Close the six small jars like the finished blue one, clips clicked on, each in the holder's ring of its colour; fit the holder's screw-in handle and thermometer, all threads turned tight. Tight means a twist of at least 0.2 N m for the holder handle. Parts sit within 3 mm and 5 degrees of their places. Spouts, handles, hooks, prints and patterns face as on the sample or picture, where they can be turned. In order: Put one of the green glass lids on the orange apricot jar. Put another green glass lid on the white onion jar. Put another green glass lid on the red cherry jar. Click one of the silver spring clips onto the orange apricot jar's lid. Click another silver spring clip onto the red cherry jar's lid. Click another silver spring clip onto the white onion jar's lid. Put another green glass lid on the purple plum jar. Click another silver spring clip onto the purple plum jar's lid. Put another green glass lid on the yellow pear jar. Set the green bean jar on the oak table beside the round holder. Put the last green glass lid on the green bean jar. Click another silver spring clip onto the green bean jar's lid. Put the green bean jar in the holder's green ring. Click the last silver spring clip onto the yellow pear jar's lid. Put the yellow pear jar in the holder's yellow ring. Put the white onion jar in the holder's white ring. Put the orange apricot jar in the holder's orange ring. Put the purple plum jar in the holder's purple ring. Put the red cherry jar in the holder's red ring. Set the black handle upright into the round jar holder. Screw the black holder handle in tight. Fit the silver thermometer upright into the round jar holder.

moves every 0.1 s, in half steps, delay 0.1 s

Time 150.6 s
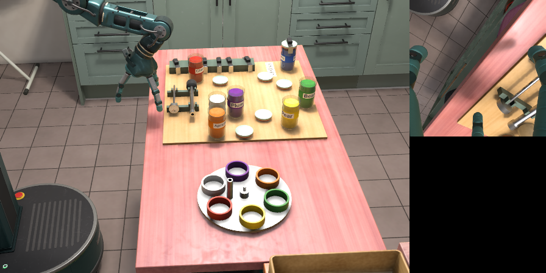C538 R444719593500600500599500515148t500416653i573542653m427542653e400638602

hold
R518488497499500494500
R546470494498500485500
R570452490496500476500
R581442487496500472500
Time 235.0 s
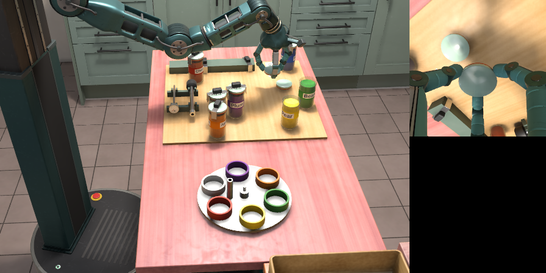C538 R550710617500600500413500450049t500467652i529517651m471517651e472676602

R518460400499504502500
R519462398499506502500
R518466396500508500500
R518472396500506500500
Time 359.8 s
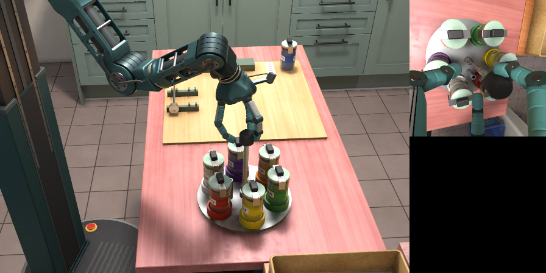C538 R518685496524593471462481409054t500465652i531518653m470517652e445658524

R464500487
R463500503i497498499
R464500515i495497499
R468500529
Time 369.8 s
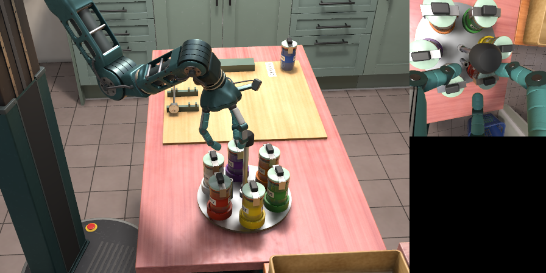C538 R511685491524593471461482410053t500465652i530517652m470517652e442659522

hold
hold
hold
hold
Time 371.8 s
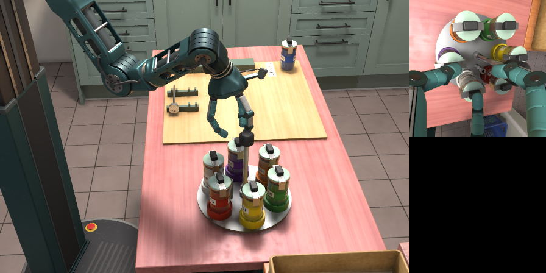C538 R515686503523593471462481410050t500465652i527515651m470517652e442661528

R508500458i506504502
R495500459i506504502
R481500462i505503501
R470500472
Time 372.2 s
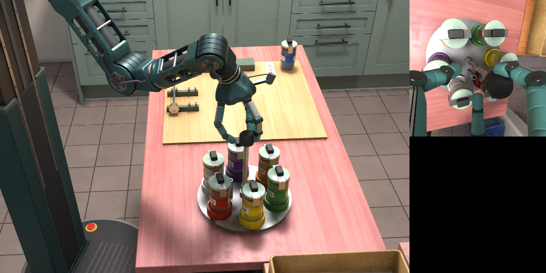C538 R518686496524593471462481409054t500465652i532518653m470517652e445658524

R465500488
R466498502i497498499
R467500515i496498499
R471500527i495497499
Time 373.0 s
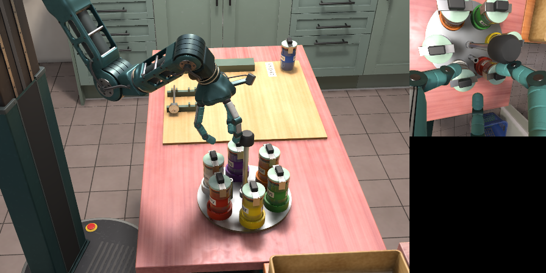C538 R506686499523593471461482410054t500465652i531518652m470517652e437664527

R550502515i500500501
R546502486i502501501
R534500469
R517498461i503502500
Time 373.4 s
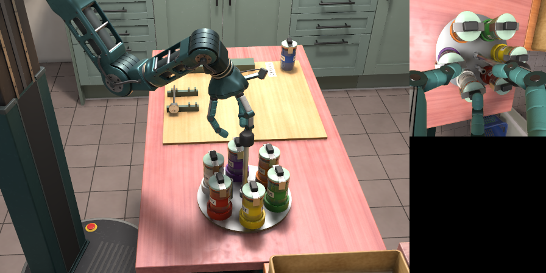C538 R515686503523593471462481410051t500465652i527516652m470517652e442661528

R507498459i505503501
R494500461i505503501
R479500461i505503501
R470498472
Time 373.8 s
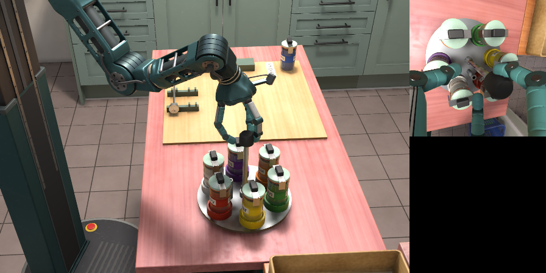C538 R518686496524593471462481409054t500465652i531518653m470517652e445658524

R465498488i499499500
R465498504i497498499
R467500515i496498499
R471500527i494497499
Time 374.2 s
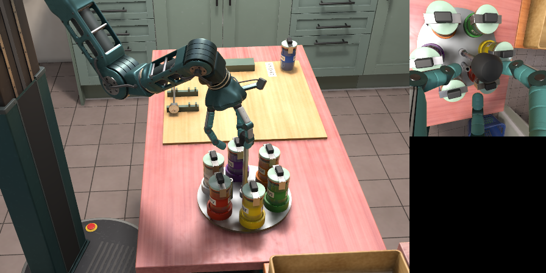C538 R511686492524593471461482410057t500465652i535520653m470517652e441660523

R476500539i493496499
R493500550i492495498
R515500552i493496498
R538502538
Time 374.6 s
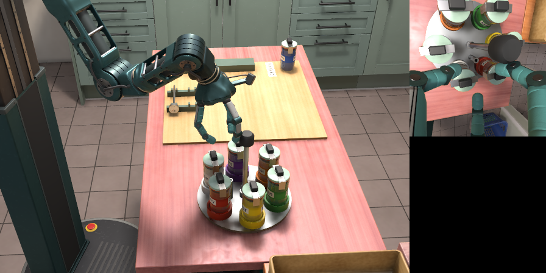C538 R506686499523593471461482410053t500465652i530517652m470517652e437664528

R548502514i501500500
R543500487i503502501
R534498469
R519498462
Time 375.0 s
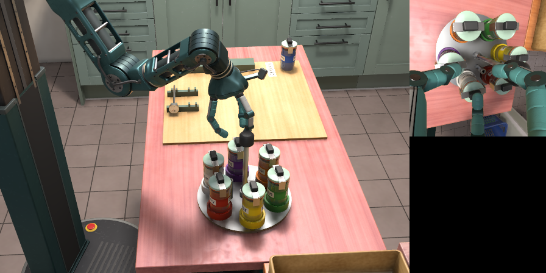C538 R515686503523593471462481410051t500465652i527516651m470517652e442661528

R507500459i505503502
R494500461i505503502
R481500462i505503501
R470500472
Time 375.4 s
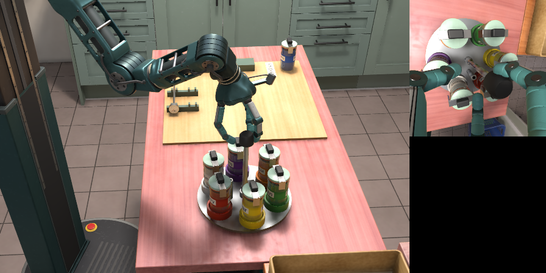C538 R518686496524593471462481409054t500465652i531518653m470517652e445658524

R465500488i499499499
R465500504i497498499
R467500515i496498499
R471500527i494497499
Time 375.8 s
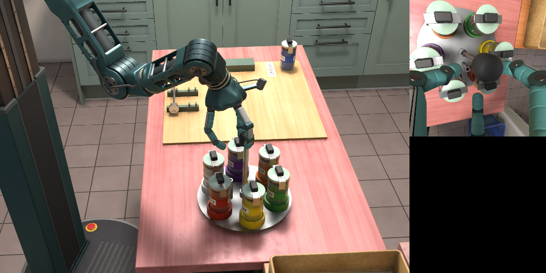C538 R511686492524593471461482410057t500465652i536521653m470517652e441660523

R476500539i493496499
R493500550i492495498
R515498552i493496498
R538500538i496498499
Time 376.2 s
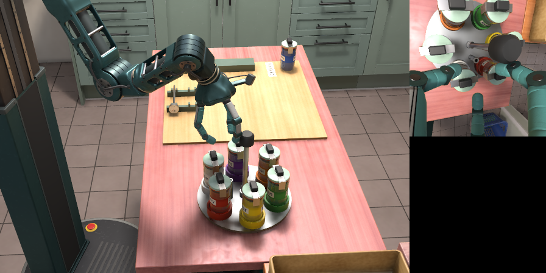C538 R506686499523593471461482410053t500465652i530518652m470517652e437664528

R550502515i501500500
R545502488i503501501
R532498468
R517498461
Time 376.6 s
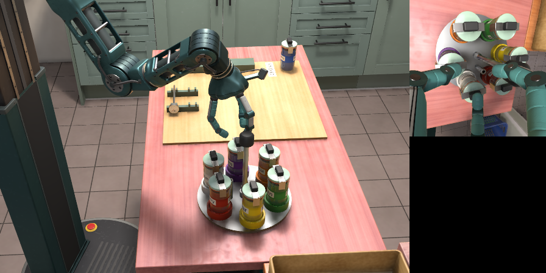C538 R515687503523593471462481410051t500465652i528516651m470517652e442661528

R506500461i505503501
R493500462
R481500462i504502501
R470498472
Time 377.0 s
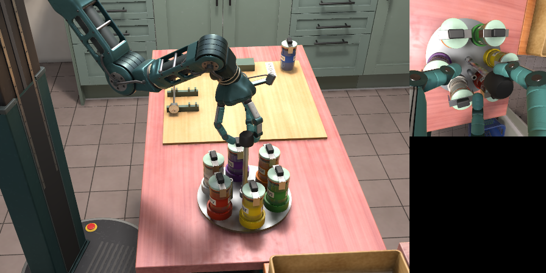C538 R518687497524593471462481409054t500465652i532518653m470517652e445658524

R467498484
R479500485i497498499
R498498480i496498499
R522490490
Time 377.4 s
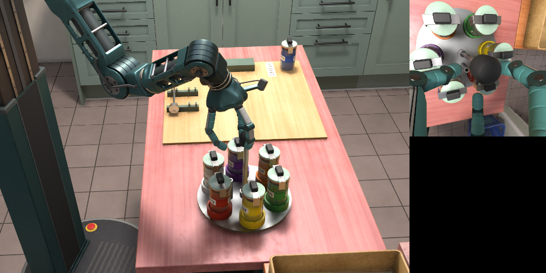C538 R513686491524593471461482410056t500465652i533519653m470517652e442659522

R537484504
R529486506
R510494504
hold
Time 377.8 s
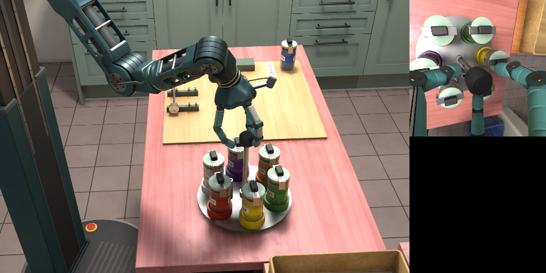C538 R518684491523593471461481410054t500465652i531518652m470517652e447656521

hold
hold
hold
Rt500505500i495497500m505497500
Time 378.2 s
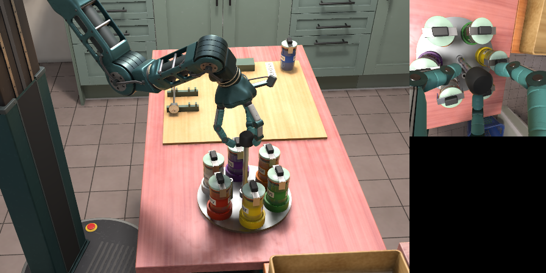C538 R518684491524593471461481410054t500465652i531518652m470517652e447656521

Rt500510500i490494500m510494500
Rt500511500i490494500m510494500
Rt500503499i496497498m504497498
Rt500511496i485491493m515491493
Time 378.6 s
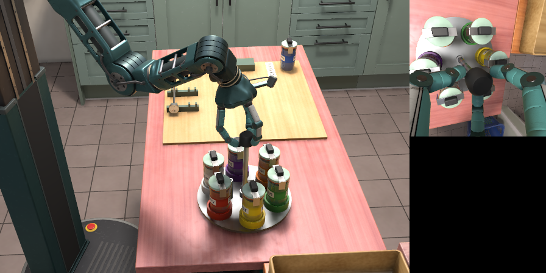C538 R518684491523593471461481410036t500474652i524514653m478513653e447656521

Rt500521489i472484483m527485483
Rt500527485i465480476m533481477
Rt500524488i469482480m529483481
R499498502498508499500t500517492i476486486m522487487
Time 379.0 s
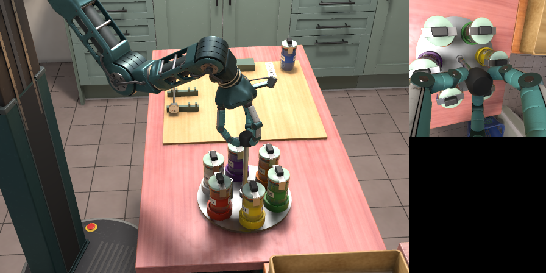C538 R518684491523593471461482410031t500477651i521512651m481511651e447656521

R501498503498524499500
R502498501500534500500t500519492i474485485m524486486
R502498501500536500500t500522490i471483482m527484483
R502498501498536499500t500524488i468481479m530483480
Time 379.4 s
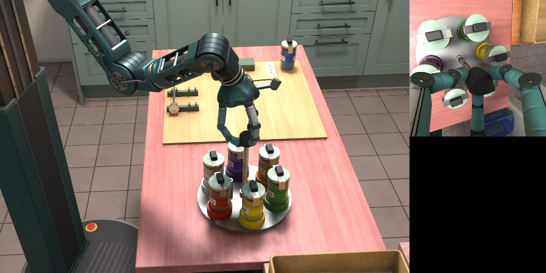C538 R518684491517593468446482418031t500476651i522512652m480511651e447656523

R502498501498536499500t500526486i467481477m531482478
R503498502498536499500
R502498501498538499500
R502498501498532499500
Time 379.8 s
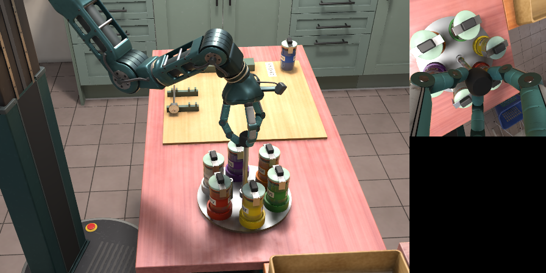C538 R519684491508593464426481435031t500477651i521512651m480511651e447657525

R502498501498522499500
R502498501498516499500
R501498503498514499500
R500500500500500500500
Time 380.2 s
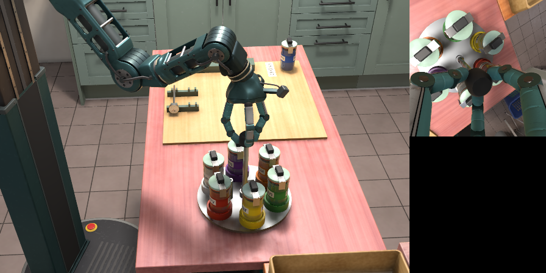C538 R519684491502593463417481447030t500477651i521512651m480512651e448656526

hold
R499500502
hold
hold
R499500502498504499500
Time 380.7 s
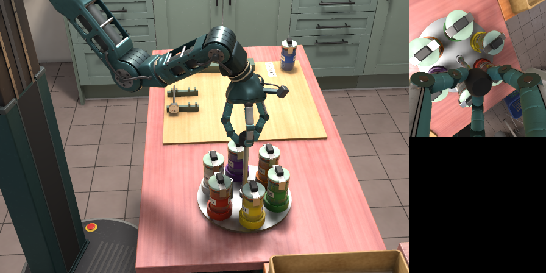C538 R519684491503593464418481445030t500477651i520512651m480512651e449656526

R502500501498516499500
R502500501500530500500
R502500501498536499500
R502500501498538499500
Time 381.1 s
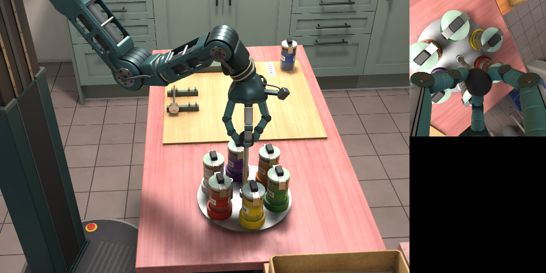C538 R519684491498593464412481456030t500477650i520512651m480512651e449656527

R500500500498530499500
R497498501498522499500t500523489m533480477
R497498501498518499500
R497498501500498500500
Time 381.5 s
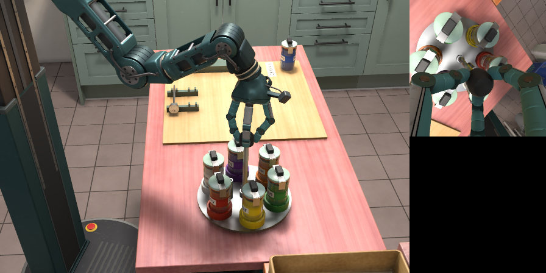C538 R519684491492593465406481471030t500479650i522513652m479512651e451655528

Ri465480475
hold
hold
hold
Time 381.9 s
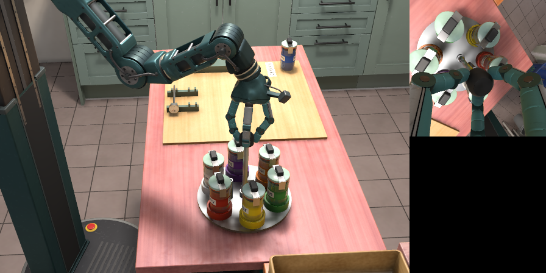C538 R519684491493593465407481468030t500478650i522513652m480512651e451655528

R498498499498516499500
R501498498498532499500
R501498498498538499500
R501500498498536499500
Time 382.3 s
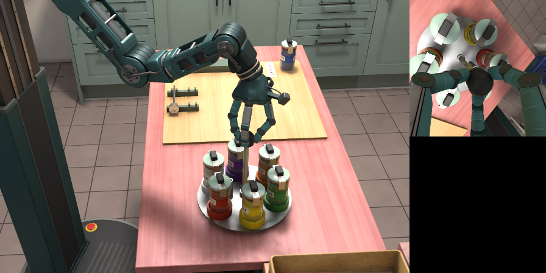C538 R519684491488593466403481482030t500478650i521512652m479512651e452654528

R502500501497528501500t500523488i467482475m533482477
R502500501497520501500
R500500500500494500500i467482475m534481476
hold
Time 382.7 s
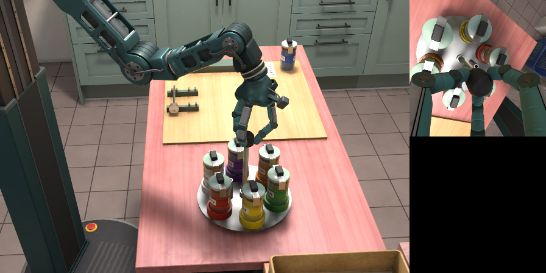C538 R519684491483593469402481495030t500478650i521512652m479512652e454653529

Ri466482475m534482477
Ri466482475m534482477
Ri466482475m534482477
Rt500513495i479489489m520489490
R498500499t500501499i498499499m502499499
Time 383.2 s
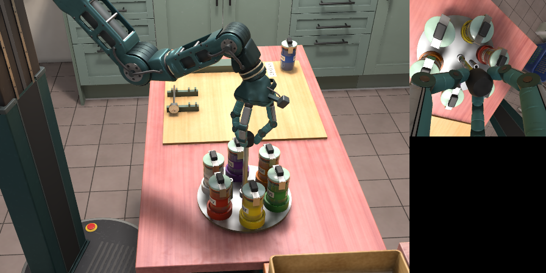C538 R519684491485594468402482491031t500478650i521512652m479512652e454653528

Rt500499500i501500500m499500500
Rt500499500i501500500
Rt500499500i501501500m499500500
R500498500t500498500i502501500m499501500
R500488500t500491500i508504499m493504500
R500466500t500488501i507504500m493504500
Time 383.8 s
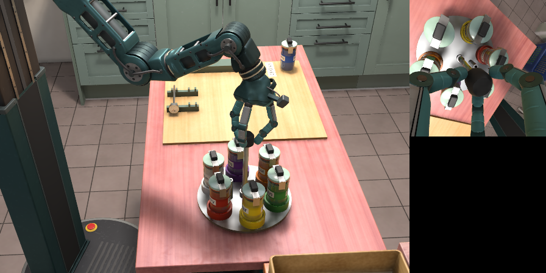C538 R519684491485593468402481491038t500474651i524514653m476514652e454653528

R500450500t500493501
R499444502t500498501
R499448502
R500462500
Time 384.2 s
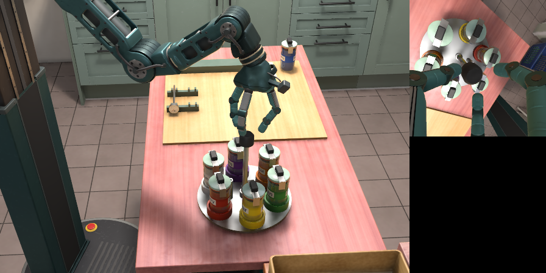C538 R519673491486594468402482491053t500465652i530517653m470517652e456650527

R502476501
R500490500
hold
hold
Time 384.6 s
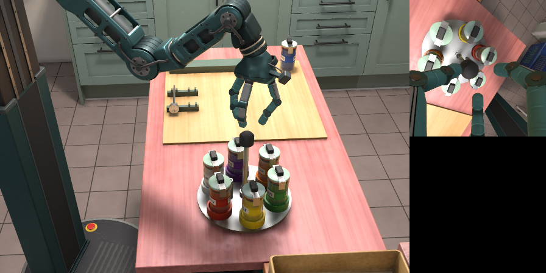C538 R519669491485594468402482491053t500465652i530517653m470518652e459648527

hold
hold
hold
R502500501
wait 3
B497500497
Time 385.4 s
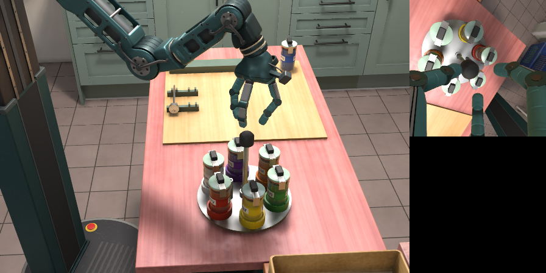C538 R519669491485593468402481491053t500465652i530517653m470518652e459648527

B489500487
R497498501 B476501471
B462502455
R485492498 B451502444
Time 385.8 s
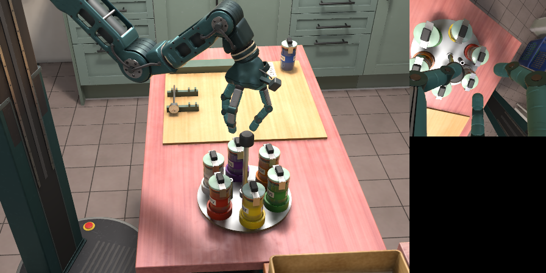C538 R510670484482593469402481497053t500465652i530517653m470518652e453648525

B444503437
B441504431
B440504430
B443503436
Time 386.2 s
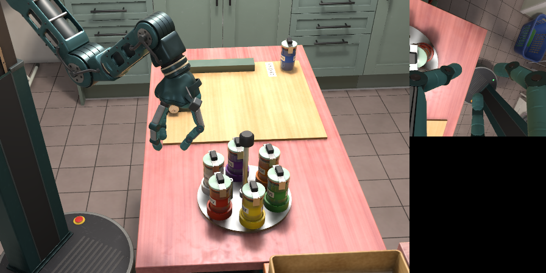C538 R468668468478594473403482517053t500465652i530517653m470518652e424648519

B449503443
B458502451
B470501465
B483501481
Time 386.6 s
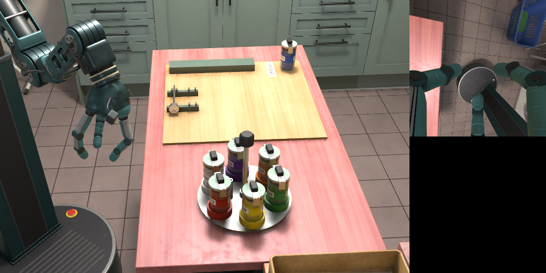C538 R433668462474594477407482532053t500465652i530517653m470518652e396648518

R511506497 B496501491
R514506497 B509500487
B520500470
B528499452
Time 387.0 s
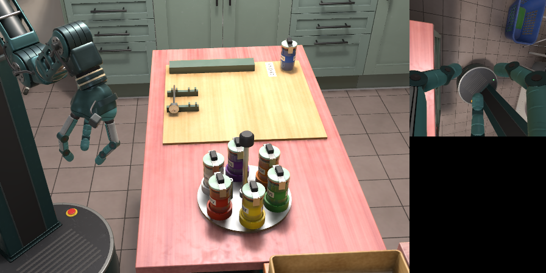C538 R429668458472593478409482536053t500465652i530517653m470518652e391648518

R498502492 B535499440
B539498433
R498502496 B541498429
R498502499 B540497430
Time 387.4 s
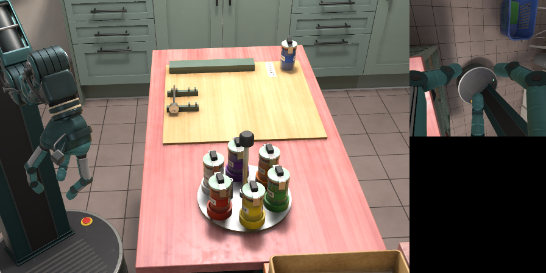C538 R418668431469593483417482552053t500465652i530517653m470518652e392648499

R499500502 B537498437
B531498449
B522499462
R499496506 B512499478
